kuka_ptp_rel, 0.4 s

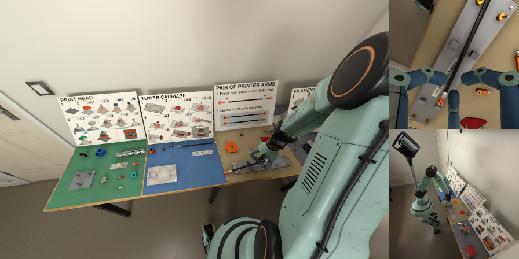R joints 31 24 128 9 23 -39, 316 -192 51, 1 1 -100, 100 0 1, 24, tips 0 -20 133, 17 10 133, -18 10 132. Torso joints 300. Base. Head -8 50. Camera 47 199 696, 64 -9 -77, -14 -99 0

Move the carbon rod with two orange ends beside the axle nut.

PTP_REL {A1 1.68, A2 2.60, A3 -1.85, A4 1.09, A5 -0.48, A6 -9.16}
GRIP(24.4)
